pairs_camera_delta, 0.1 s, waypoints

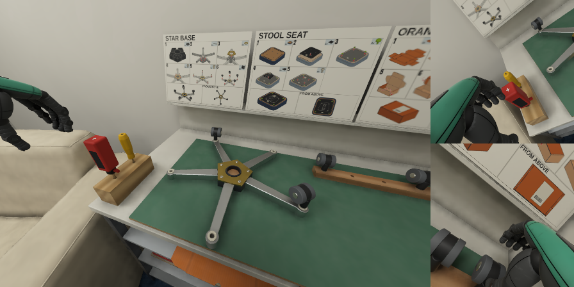R 788 92 439, 11 58 81, 30 -80 53, 65, tips 15 7 124, 21 86 126, 4 86 125, -13 87 122, -28 89 109. L -364 -20 308, 1 84 53, -20 52 -83, 62, tips 15 -8 124, 21 -85 126, 4 -85 125, -12 -86 122, -27 -88 109. Base. Head 0 20. Camera 433, 0 -84 -54

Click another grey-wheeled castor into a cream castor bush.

R: position x=+0 y=+15 z=+10 rotation rx=+0.0 ry=+0.4 rz=-0.5 thumb thumb_x=+0 thumb_y=+0 thumb_z=+0 ring ring_x=+0 ring_y=+0 ring_z=+0 little little_x=+0 little_y=+0 little_z=-1 | L: position x=-1 y=+1 z=+0 rotation rx=-0.1 ry=-0.1 rz=+0.2 grip=-1 thumb thumb_x=-1 thumb_y=+1 thumb_z=+0 index index_x=+0 index_y=+0 index_z=+0 middle middle_x=+0 middle_y=+0 middle_z=+0 ring ring_x=+0 ring_y=+0 ring_z=+0 little little_x=+0 little_y=+1 little_z=+0 | base forward=+0 left=+0 turn_left=+0.0 | head pan=+0.4 tilt=-0.1
